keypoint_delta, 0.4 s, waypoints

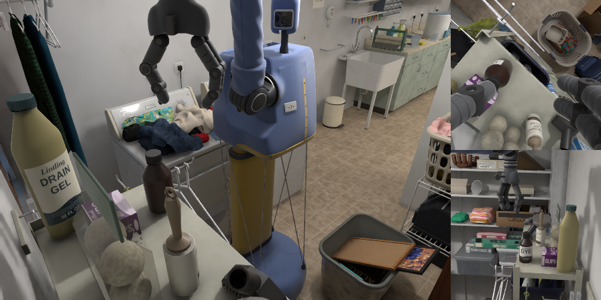R -86 215 583, -1 100 -1, 99 0 -17, 71, tips 0 -48 176, 15 46 178, -15 46 178. Camera 477, -2 51 86, 100 3 0

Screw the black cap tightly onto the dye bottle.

done
